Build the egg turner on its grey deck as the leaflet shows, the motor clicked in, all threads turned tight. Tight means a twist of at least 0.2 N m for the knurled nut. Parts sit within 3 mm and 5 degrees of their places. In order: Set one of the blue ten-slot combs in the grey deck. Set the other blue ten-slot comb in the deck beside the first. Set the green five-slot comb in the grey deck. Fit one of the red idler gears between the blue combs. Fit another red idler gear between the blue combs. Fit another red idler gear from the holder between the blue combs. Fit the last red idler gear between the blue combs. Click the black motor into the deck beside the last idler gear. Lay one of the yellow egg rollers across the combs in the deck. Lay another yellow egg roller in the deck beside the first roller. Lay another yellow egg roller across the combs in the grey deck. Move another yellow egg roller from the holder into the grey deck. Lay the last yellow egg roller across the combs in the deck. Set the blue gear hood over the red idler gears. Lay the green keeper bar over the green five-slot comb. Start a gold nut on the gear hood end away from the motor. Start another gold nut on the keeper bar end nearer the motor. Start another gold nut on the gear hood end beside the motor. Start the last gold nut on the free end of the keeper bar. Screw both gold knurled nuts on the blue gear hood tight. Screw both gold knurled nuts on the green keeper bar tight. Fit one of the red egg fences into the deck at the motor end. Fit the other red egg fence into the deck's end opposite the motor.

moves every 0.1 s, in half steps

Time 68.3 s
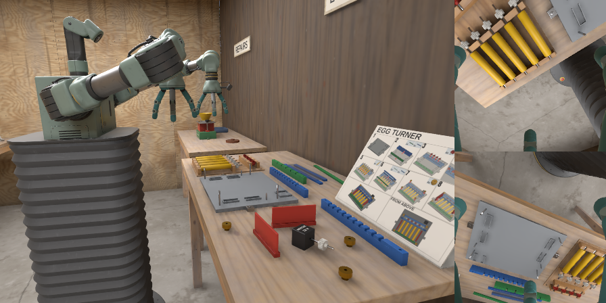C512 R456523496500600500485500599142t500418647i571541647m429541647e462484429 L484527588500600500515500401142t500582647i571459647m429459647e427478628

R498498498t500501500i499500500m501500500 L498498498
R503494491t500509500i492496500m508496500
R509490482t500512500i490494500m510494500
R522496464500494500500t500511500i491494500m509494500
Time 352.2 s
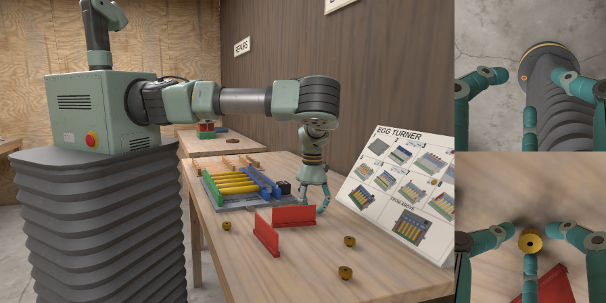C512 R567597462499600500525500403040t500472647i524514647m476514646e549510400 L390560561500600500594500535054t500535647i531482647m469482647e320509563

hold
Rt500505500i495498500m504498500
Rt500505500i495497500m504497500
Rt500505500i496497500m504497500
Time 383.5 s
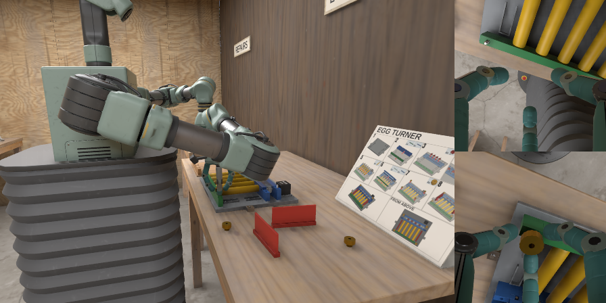C512 R494583475501600500491500600034t500475647i522513646m478513646e519542412 L480560530500600500590500457054t500535647i531482647m469482647e433508581

Rt500499500
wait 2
R498480498t500497500i503501500m497501500e508478501
R501462496500498500500e516458499
R521448482500488500500i502501500e529432481
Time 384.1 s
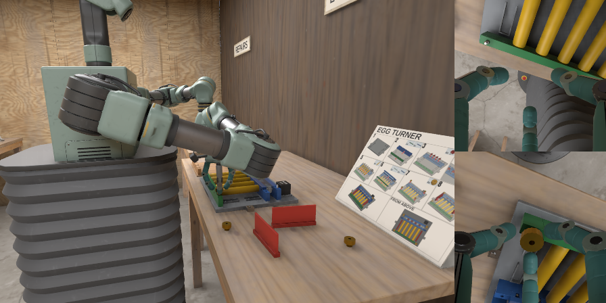C512 R494581475501600500491500600038t500473647i523513646m477514646e520540412 L480560530500600500590500457054t500535647i531482647m469482647e433508581

R545450466500474500500e535428457
R573460444500450500500
R591474431500430502500
R604486422500414502500
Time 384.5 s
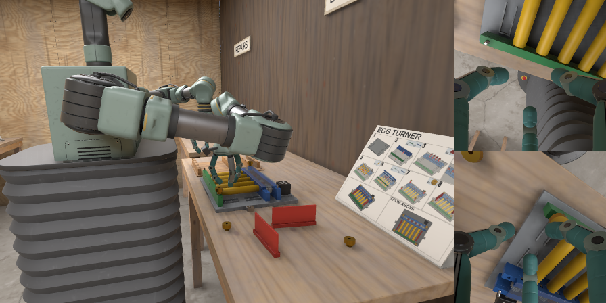C512 R504574468501600500469500595040t500472647i524514646m476514646e525529403 L480560530500600500590500457054t500535647i531482647m469482647e433508581

R609494419500408500500
R611496419500406500500
R611498419500406500500
R611498419500406500500
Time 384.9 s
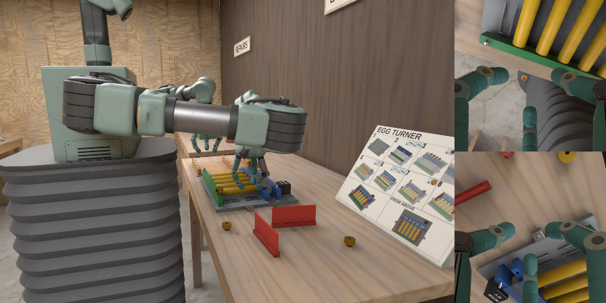C512 R522573455500600500426500568040t500472647i524514646m475514646e528520385 L480560530500600500590500457054t500535647i531482647m469482647e433508581

R611498417500406500500
R613498419502406500500
R613498419502404500500
R611498419500404498500
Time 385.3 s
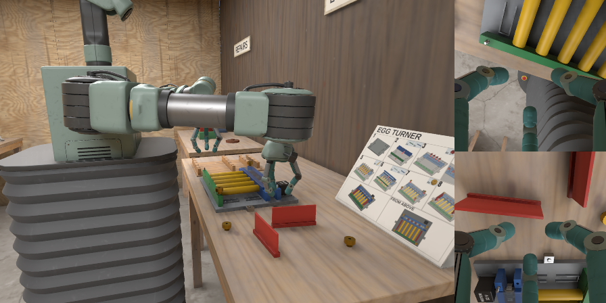C512 R540574442499600501402499522040t500472647i524514646m475514646e528513372 L480560530500600500590500457054t500535647i531482647m469482647e433508581

R611498419500404498500
R611498419500404498500
R611500419500406500500
R611504417500406500500
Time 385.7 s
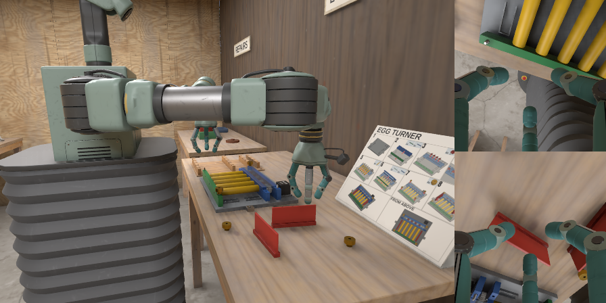C512 R558574429499600500405500469040t500472647i524514646m475514646e527508366 L480560530500600500590500457054t500535647i531482647m469482647e433508581

R607512420502406498500
R599534427502404498500
R584556438502410498500
R559574455500430498500
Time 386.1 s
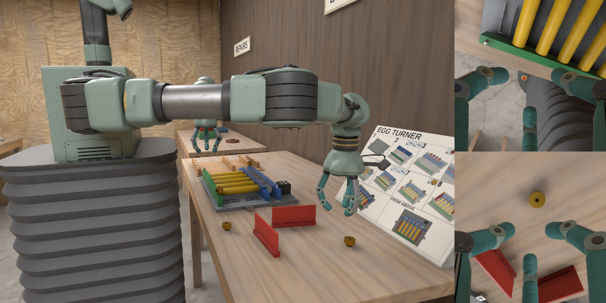C512 R575578417499600501433500426040t500472647i524514646m475514646e527508366 L480560530500600500590500457054t500535647i531482647m469482647e433508581

R534574474500454498500
R512554488500476498500
R503528495
hold
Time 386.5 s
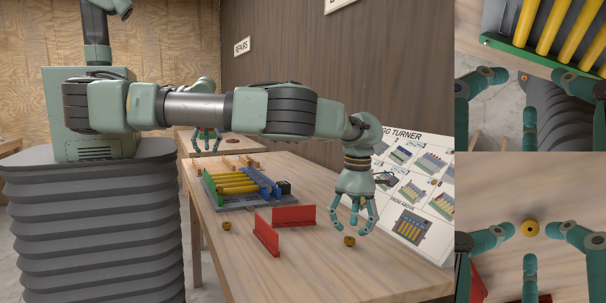C512 R579588414499600501449500414040t500472647i524514646m475514646e527514369 L480560530500600500590500457054t500535647i531482647m469482647e433508581

hold
R498498500500500500500
hold
hold
R498498498
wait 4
R494510499
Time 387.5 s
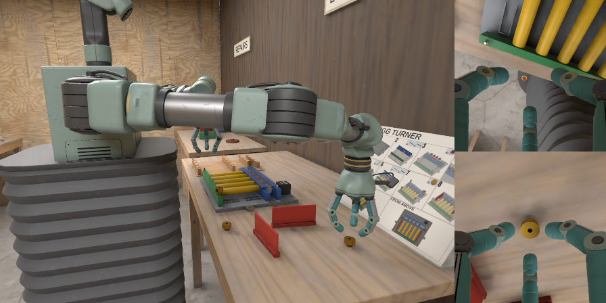C512 R580588414500600501449500414040t500472647i524514646m475514646e527514369 L480560530500600500590500457054t500535647i531482647m469482647e433508581

R492522499
R492536499498500498500
R494540499
R496536499
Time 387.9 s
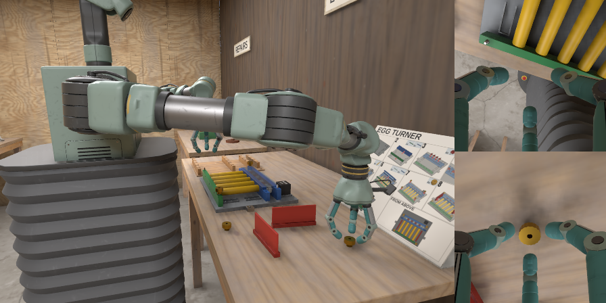C512 R579594414500600500449500414040t500472647i524514646m475514646e527517369 L480560530500600500590500457054t500535647i531482647m469482647e433508581

R498528498
hold
R498508500
hold
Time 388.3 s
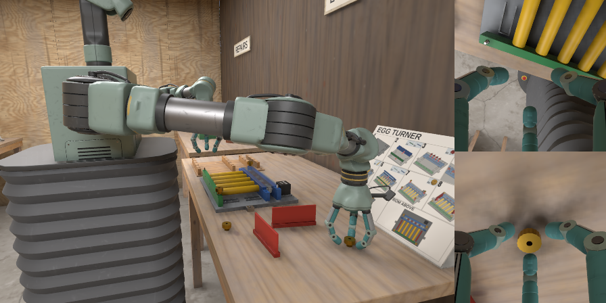C512 R579597414500600499449500414040t500472647i524514646m475514646e527519370 L480560530500600500590500457054t500535647i531482647m469482647e433508581

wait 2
Rt500504500i497498500m503498500
Rt500505500i496498500m504498500
R498498498t500505500
Rt500505500i496498500m504498500
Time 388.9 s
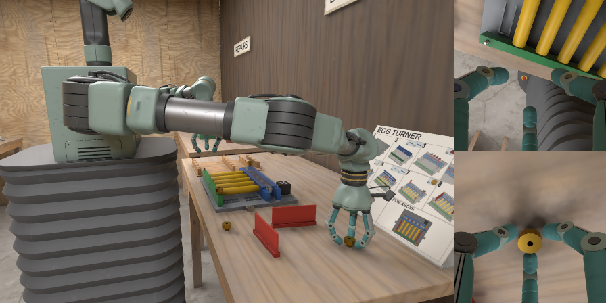C512 R579597414500600499449500414032t500476647i521512646m479512646e527519370 L480560530500600500590500457054t500535647i531482647m469482647e433508581

Rt500505500i496498500m504498500
Rt500505500i496498500m504498500
Rt500505500i496498500m504498500
Rt500500499i501500500m504498500
